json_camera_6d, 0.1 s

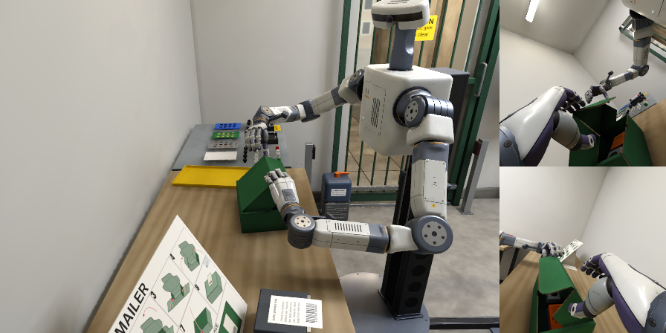R 45 -58 1287, 8 94 -32, -39 -27 -88, 70, tips 15 5 124, 21 89 125, 4 89 125, -13 90 122, -27 88 109. L 92 72 1097, -27 3 96, 7 100 -1, 60, tips 15 -9 124, 21 -84 125, 4 -86 125, -13 -84 122, -27 -87 109. Base. Camera 1528, -3 -91 -42
{"right": {"position": [0.045, -0.058, 1.287], "rotation": [0.918, -0.194, -0.345, -0.388, -0.271, -0.881], "gripper": 0.070, "thumb": [0.015, 0.005, 0.124], "index": [0.021, 0.089, 0.125], "middle": [0.004, 0.089, 0.125], "ring": [-0.013, 0.090, 0.122], "little": [-0.027, 0.088, 0.109]}, "left": {"position": [0.092, 0.072, 1.097], "rotation": [0.962, -0.064, 0.267, 0.070, 0.997, -0.013], "gripper": 0.060, "thumb": [0.015, -0.009, 0.124], "index": [0.021, -0.084, 0.125], "middle": [0.004, -0.086, 0.125], "ring": [-0.013, -0.084, 0.122], "little": [-0.027, -0.087, 0.109]}, "base": [0.000, 0.000, 0.000]}

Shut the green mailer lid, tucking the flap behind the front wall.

{"right": {"position": [0.039, -0.068, 1.278], "rotation": [0.801, -0.266, -0.537, -0.560, -0.014, -0.828], "gripper": 0.070, "thumb": [0.015, 0.005, 0.124], "index": [0.021, 0.089, 0.125], "middle": [0.004, 0.089, 0.125], "ring": [-0.013, 0.089, 0.122], "little": [-0.028, 0.091, 0.108]}, "left": {"position": [0.091, 0.073, 1.097], "rotation": [0.962, -0.066, 0.267, 0.072, 0.997, -0.013], "gripper": 0.059, "thumb": [0.015, -0.010, 0.124], "index": [0.021, -0.084, 0.125], "middle": [0.004, -0.081, 0.125], "ring": [-0.013, -0.085, 0.122], "little": [-0.027, -0.086, 0.109]}, "base": [0.000, 0.000, 0.000]}
